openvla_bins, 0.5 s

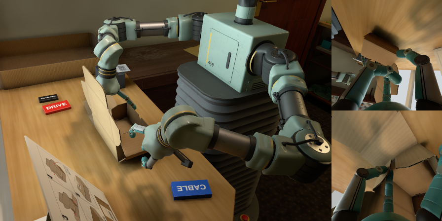R -226 5 1041, -16 85 50, 75 43 -50, 66, tips 0 -7 144, 95 54 129, 1 7 141. L -53 107 801, -37 30 88, -15 92 -38, 56, tips 0 33 146, -18 11 100, -47 -27 147. Base. Camera 1482, 6 -83 -55

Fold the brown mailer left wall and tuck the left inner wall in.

128 128 128 128 128 128 121 128 128 128 128 128 128 128 128 128 116 141 174 170 109 147 93 128 125 125 129 128 126 128 128 128 128 128 128
